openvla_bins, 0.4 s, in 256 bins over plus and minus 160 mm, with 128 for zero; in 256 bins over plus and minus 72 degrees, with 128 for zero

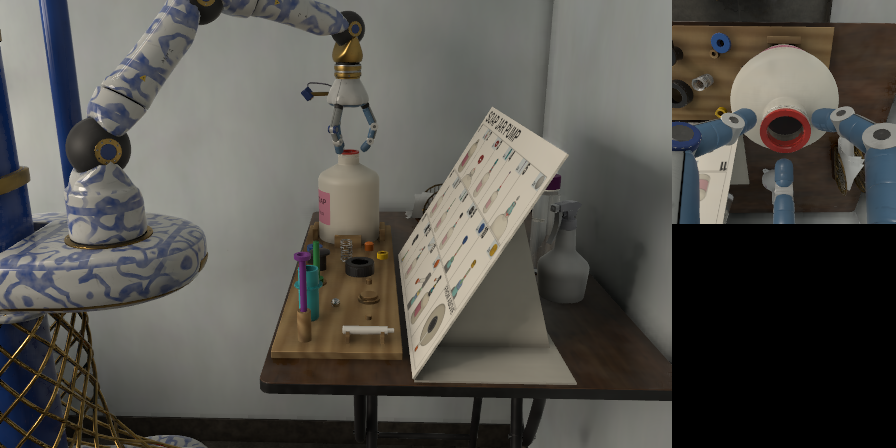R 27 -177 1439, 1 95 30, 54 -26 80, 54, tips 0 -35 146, 30 18 147, -31 18 147. Base. Camera 476, -1 -96 -29

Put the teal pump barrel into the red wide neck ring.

120 134 79 128 128 128 98 128 128 128 128 128 128 128 128 128 128 128 128
